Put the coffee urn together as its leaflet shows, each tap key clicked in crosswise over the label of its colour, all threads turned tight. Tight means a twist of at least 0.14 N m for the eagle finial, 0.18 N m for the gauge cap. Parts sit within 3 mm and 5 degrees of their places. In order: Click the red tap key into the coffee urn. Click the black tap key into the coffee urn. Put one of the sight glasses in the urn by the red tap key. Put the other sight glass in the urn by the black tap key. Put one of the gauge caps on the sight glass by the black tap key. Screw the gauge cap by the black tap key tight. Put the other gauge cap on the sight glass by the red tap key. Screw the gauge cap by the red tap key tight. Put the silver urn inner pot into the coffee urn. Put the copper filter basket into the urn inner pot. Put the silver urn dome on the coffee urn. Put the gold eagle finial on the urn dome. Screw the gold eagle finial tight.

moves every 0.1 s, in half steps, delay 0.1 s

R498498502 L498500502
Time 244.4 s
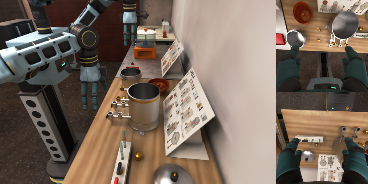C533 R459582371500600500506500600112t519434631i519566631m481566631r481434631e397541328 L490551455500600500494500400112t519566631i519434631m481434631r481566631e441511513

B503497499
B511488498
B522476497
B532466495
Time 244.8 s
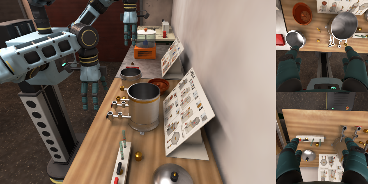C533 R461581369500600500507500600112t519434631i519566631m481566631r481434631e399540326 L492550453500600500493500400112t519566631i519434631m481434631r481566631e443511510

L506502487 B537460494
B539458493
B536461494
B530468495
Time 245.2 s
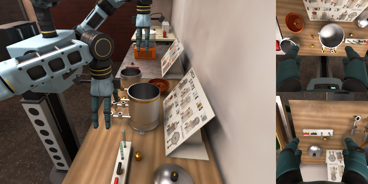C533 R475582347499600500508500600112t519434631i519566631m481566631r481434631e410540309 L508551431500600501492500400112t519566631i519434631m481434631r481566631e458511492

L490496512 B520478497
B509490499
hold
hold
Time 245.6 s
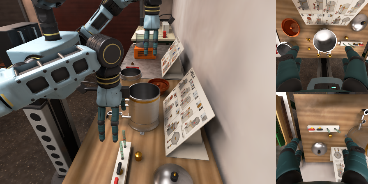C533 R480582338500600500509500600112t519434631i519566631m481566631r481434631e417540298 L514551422500600501491501400112t519566631i519434631m481434631r481566631e466511482

R496504501500494500500t500511500i500490500m500490500r500510500 L490510524500490500500t500489500i500511500m500511500r500489500 B500499500
R502518489500486500500t500512500i500488500m500488500r500512500 L490526536500478500500t500488500i500512500m500512500r500488500
R503530483500476500500t500511500i500489500m500489500r500511500 L484542562500462500500t500489500i500511500m500511500r500489500
R498534486500468500500t500510499i500490499m500490499r500510499 L473552590500450500500t500489500i500511500m500511500r500489500
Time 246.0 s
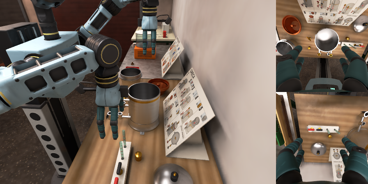C533 R480583338500600500504500600096t519445631i519557632m481557632r481443632e417541298 L512553426500600500498500400096t519556631i519443632m481443632r481557631e466511484

R492536491500462500500t500511500i500489500m500489500r500511500 L462560618500440500500t500489500i500511500m500511500r500489500
R492538491500460500500t500511500i500489500m500489500r500511500 L458568631500434500500t500489500i500511500m500511500r500489500e455504615
R496542487500460498500t500512500i500489500m500489500r500511500 L458572633500430500500t500489500i500511500m500511500r500489500e456522621
R497544482498458498500t500512500i500489500m500489500r500511500 L457576629500428502500t500489500i500511500m500511500r500489500e461548624
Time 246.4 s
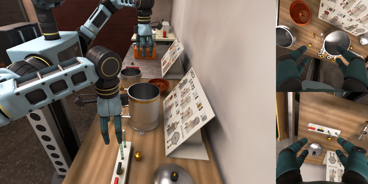C533 R480590336500600501483499598071t519457631i519545631m481545631r481455631e415545296 L506564445501600500533500405071t519543631i519455632m481455632r481545631e460510503

R497542482498458498500t500512500i500489500m500489500r500511500 L459576629500426502500t500489500i500511500m500511500r500489500e465574628
R497542484498458500500t500512500i500489500m500489500r500511500 L460580631500426502500t500495500i500510500m500510500r500490500e463594624
R495542485500458500500t500512500i500488500m500488500r500512500 L460582633500426502500t500496500i500505500m500505500r500495500e455606615
R495542485500458500500t500512500i500488500m500488500r500512500 L459588629500428502500i500502499m500502499r500498499e445616605
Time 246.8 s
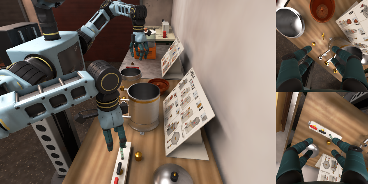C533 R479597333500600500459500591044t519472631i519532631m481532631r481468631e413549295 L500577466500600499569499428049t519532631i519467632m481467632r481533632e453521525

R495542483500458498500t500506500i500487500m500487500r500513500 L462594622502428502500t500492498i500508498m500508498r500492498e438620590
R497542482498460498500t500504500i500494500m500494500r500506500 L464600612502428502500t500499500i500502500m500502500r500498500e434622574
R497544482498460498500i500497499m500497499r500503499 L470600595502434502500t500501500
R497544482498458500500t500506499i500493498m500493498r500507498 L476596573502442502500
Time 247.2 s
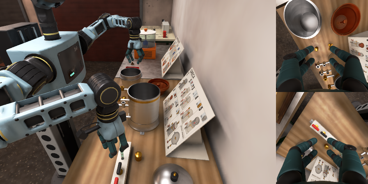C533 R479605330500600500438500578023t519481631i519521632m481521632r481479632e411552295 L494593486500600498593499462040t519528631i519471631m481471631r481529631e443541542

R495544483500458500500t500501500i500497500m500497500r500503500 L484582547502454500500i500499500m500499500r500501500
R497542480500458500500 L491564528502466500500
R497542480500458500500 L496538513502480500500
R497542482500458500500
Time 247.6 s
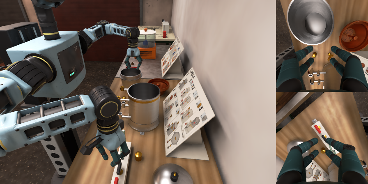C533 R479612327500600500420500560018t519483631i519517631m481518631r481482631e409555295 L491607494500600499599500488044t519530631i519470631m481470631r481530631e435553547

R495544483500458498500 L498504500502498500500
R495544483500458498500
R495542483500458498500
R497542482498460500500
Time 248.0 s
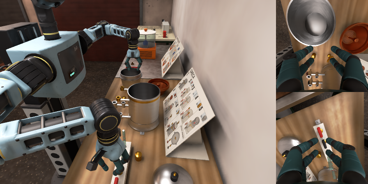C533 R478620324500600500408500539019t519482631i519518631m481518631r481482631e408557294 L491608495500600499599500490044t519530631i519470631m481470631r481530631e435553547

R497540484498462500500
R496536487498466500500
R496528489500472498500
R496520490500480498500
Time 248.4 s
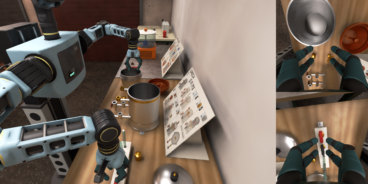C533 R478627321500600499402500517019t519482631i519518631m481518631r481482631e408558294 L491608495500600500599500490044t519530631i519470631m481470631r481530631e435553547

R497510494500488498500
R498504498
R498500500500498500500
hold
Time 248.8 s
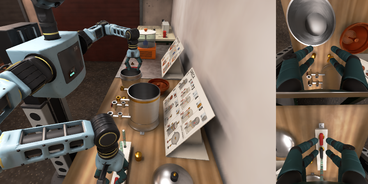C533 R478629320500600499401501510019t519482631i519518631m481518631r481482631e407559294 L491608495500600500599500490044t519530631i519470631m481470631r481530631e435553547

hold
hold
hold
L498498502
R498498502
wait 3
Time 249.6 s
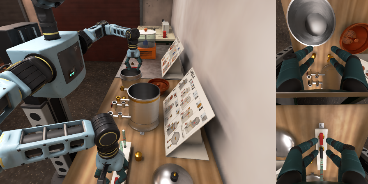C533 R478629320500600500401500510019t519482631i519518631m481518631r481482631e407558294 L491608495500600500599500490044t519530631i519470631m481470631r481530631e434553547

R500512498
R499528496
R501544496
R501552496
R500548498
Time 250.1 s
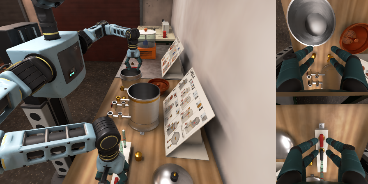C533 R478633320500600500401500510019t519482631i519518631m481518631r481482631e409558294 L491608495500600500599500490044t519530631i519470631m481470631r481530631e434553547

R498540500e512504500
Re506508501 Le502504502
R498510500
hold
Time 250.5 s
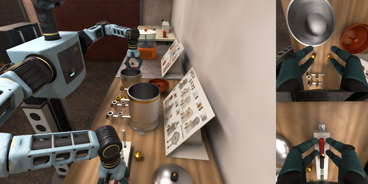C533 R478640320500600500401500510019t519482631i519518631m481518631r481482631e411558295 L491608495500600500599500490044t519530631i519470631m481470631r481530631e434554547

hold
hold
Rt500506500i500494500m500494500r500506500
hold
Rt500506500i500494500m500494500r500506500
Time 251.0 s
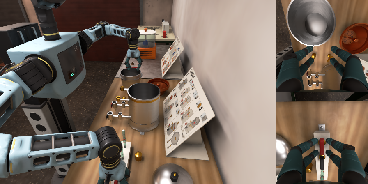C533 R479640320500600500401500510017t519484631i519517631m481517631r481483631e411559295 L491608495500600500599500490044t519530631i519470631m481470631r481530631e434554547

Rm500494500r500506500
Rt500504498i500494497m500494497r500506497
Rt500509496i500486494m500487494r500513494
Rt500513494i500480490m500481490r500519490
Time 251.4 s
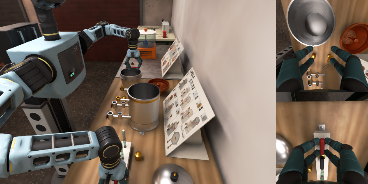C533 R479640320500600500401500510009t519488631i519513632m481513632r481487632e411559295 L491608495500600500599500490044t519530631i519470631m481470631r481530631e434554547

Rt500513494i500480490m500480490r500520490
hold
Rm500481491r500519491
R498496500
R498476500t500512495
R498450502
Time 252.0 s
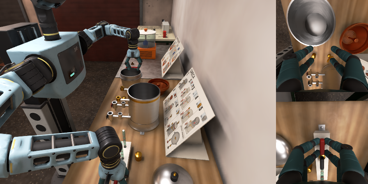C533 R478640319500600500401500510007t519489631i519512631m481512631r481488631e411559295 L491608495500600500599500490044t519530631i519470631m481470631r481530631e434554547

R497424507
R497406517
R493400542
R490400569
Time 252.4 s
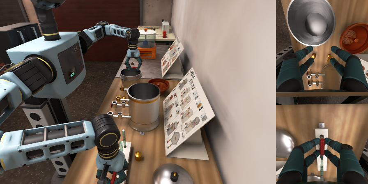C533 R478627321501600500401501510007t519489631i519512631m481512631r481488631e408559294 L491608495500600500599500490044t519530631i519470631m481470631r481530631e434554547

R484410596
R483422613
R481434623
R479444627502500502500
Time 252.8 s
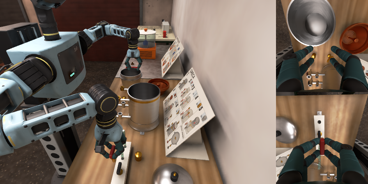C533 R476613337501600499401501510007t519489631i519512631m481512631r481488631e411556295 L491608495500600500599500490044t519530631i519470631m481470631r481530631e435554547

R478452630
R478458634
R477462636
R477466638
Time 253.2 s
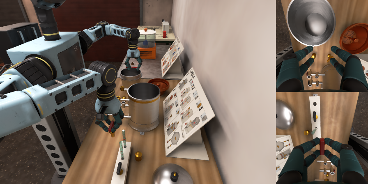C533 R473604358501600499401501510007t519489631i519512631m481512631r481488631e424548298 L491608495500600500599500490044t519530631i519470631m481470631r481530631e435554547

R477470638
R477474638
R477476638
R475480638
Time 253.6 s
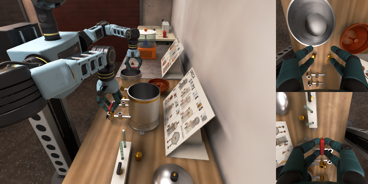C533 R470599381501600499401501510007t519489631i519512631m481512631r481488631e441538308 L491608495500600500599500490044t519530631i519470631m481470631r481530631e435554547

R475486638
R475494640
R475502640
R475514638
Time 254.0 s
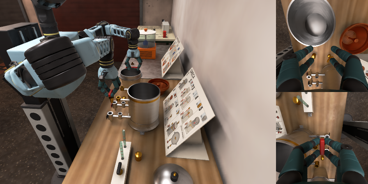C533 R466597404501600499401501510007t519489631i519512631m481512631r481488631e457530327 L491608495500600500599500490044t519530631i519470631m481470631r481530631e434554547

R476532632
R478552621
R482572598
R486584573
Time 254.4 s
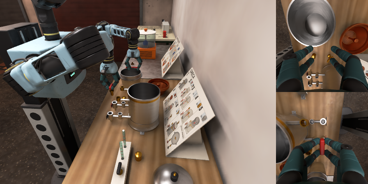C533 R463603426500600499401500510007t519489631i519512631m481512631r481488631e466529350 L491608495500600500599500490044t519530631i519470631m481470631r481530631e434554547

R489582544
R492568522
R495542507
hold
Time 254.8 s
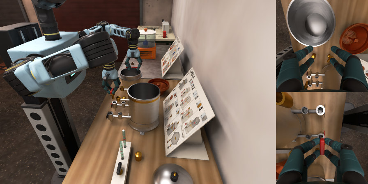C533 R461616434500600499401500510007t519489631i519512631m481512631r481488631e470535362 L491608495500600500599500490044t519530631i519470631m481470631r481530631e435554547

R498506500
hold
hold
hold
hold
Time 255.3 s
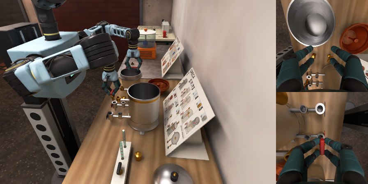C533 R461618434500600500401500510007t519489631i519512631m481512631r481488631e470536363 L491608495500600499599500490044t519530631i519470631m481470631r481530631e434554547

hold
R497498496
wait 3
R500500498t500515493i500476487m500476487r500523487
R500504498t500524486i500464475m500464474r500536475
R502508498t500529481i500458466m500458465r500542466
R504510497i500458466
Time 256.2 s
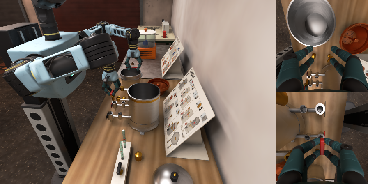C533 R461618434500600500401500510006t519489630i519512631m481511631r481489631e470536363 L491608495500600499599500490044t519530631i519470631m481470631r481530631e434554547

R504512497500498502500
R504512497
R502512498
R499512496
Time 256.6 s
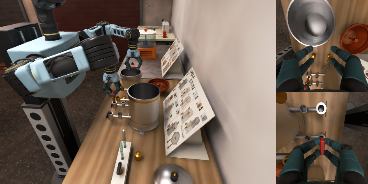C533 R462620434499600500400499510006t519490630i519512631m481511631r481489630e471538363 L491608495500600499599500490044t519530631i519470631m481470631r481530631e434554547

R498514498
R498514498
R498514498
R498512498
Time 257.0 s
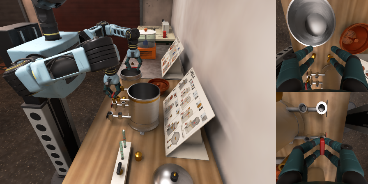C533 R463622434499600500400499509006t519490630i519512631m481511631r481489630e471539363 L491608495500600499599500490044t519530631i519470631m481470631r481530631e434554547

R498512498
R498512498
R498514498
R498514498
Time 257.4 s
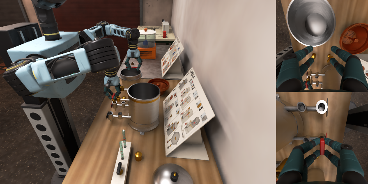C533 R463625434499600500400499509006t519490630i519512631m481511631r481489630e472540364 L491608495500600499599500490044t519530631i519470631m481470631r481530631e434554547

R498512498
R498512498
R498512498
R498514498
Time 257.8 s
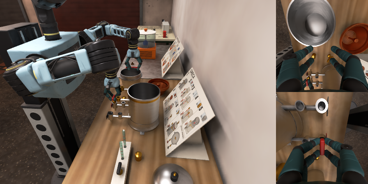C533 R463627434499600500400499509006t519490630i519512631m481511631r481489630e472541365 L491608495500600499599500490044t519530631i519470631m481470631r481530631e434554547

R497512496
R497510496
hold
L498498498
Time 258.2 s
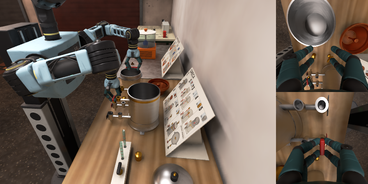C533 R463628434499600500400499509006t519490630i519512631m481511630r481489630e472542365 L491608495500600499599500490044t519530631i519470631m481470631r481530631e435554547

hold
hold
R497502496
R497496496
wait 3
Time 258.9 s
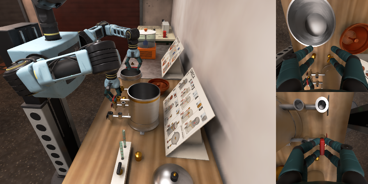C533 R463628434499600500400499509006t519490630i519512630m481511630r481489630e472542365 L491608495500600499599500490044t519530631i519470631m481470631r481530631e434554547

R495496497
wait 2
R497498496t500515493i500475486m500475486r500525486
R498498498t500501500i500501500m500501500r500501500
R498500498t500498500i500502500m500502500r500498500
Rt500498500i500502500m500502500r500498500
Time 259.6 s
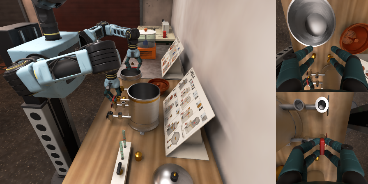C533 R463628434499600500400499509009t519488631i519513631m481513631r481487631e472542365 L491608495500600499599500490044t519530631i519470631m481470631r481530631e434554547

hold
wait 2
R498480498t500498500i500502500m500502500r500498500
R494462499t500497499r500497499
R482450499
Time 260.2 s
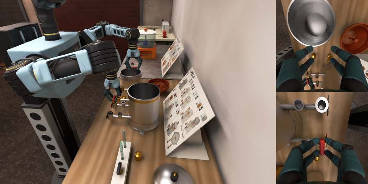C533 R463628434499600500400499509013t519486631i519515631m481514631r481485631e472541365 L491608495500600499599500490044t519530631i519470631m481470631r481530631e434554547

R471450499t500498500i500502500m500502500r500498500
R473444497t500499501m500502500
R486432488500500502500t500499501
R500416465t500499501e484458452
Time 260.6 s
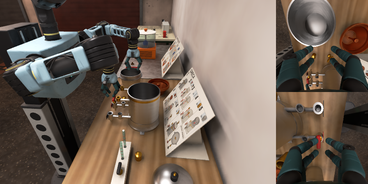C533 R459619434500600500400500509018t519483630i519517631m481517631r481483631e471537363 L491608495500600499599500490044t519530631i519470631m481470631r481530631e434554547

R510408439m500501500e479458423
R517414410
R521430389
R525450372
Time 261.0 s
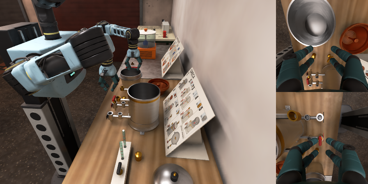C533 R461605426499600501400499510019t519482631i519518631m481518631r481482631e467530352 L491608495500600499599500490044t519530631i519470631m481470631r481530631e434553547

R526466366
R527480361
R527490359
R527500359
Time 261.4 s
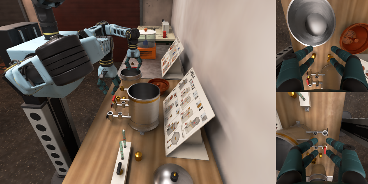C533 R465597404499600501400499509019t519482631i519518631m481518631r481482631e458531328 L491608495500600499599500490044t519530631i519470631m481470631r481530631e434554547

R527506359
R527512359e402544405
R527516359e401546420
R527524359e401548432
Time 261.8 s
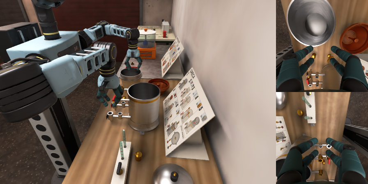C533 R470598381499600502400499509019t519482631i519518631m481518631r481482631e443538309 L491608495500600499599500490044t519530631i519470631m481470631r481530631e434554547

R527532361
R526542366
R524552370
R522570379
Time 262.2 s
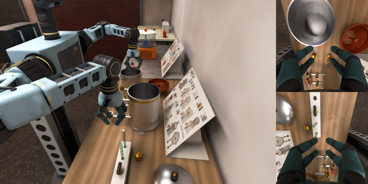C533 R475602358498600502400498509019t519482631i519518631m481518631r481482631e427547299 L491608495500600499599500490044t519530631i519470631m481470631r481530631e434554547

R519586389498502498500
R515600412
R509604436
R503594461
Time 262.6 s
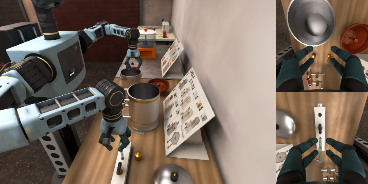C533 R480615339498600502401498510019t519482631i519518631m481518631r481482631e417554295 L491608495500600499599500490044t519530631i519470631m481470631r481530631e434554547

R501574480
R499546492
R497522496498500498500
R498506498
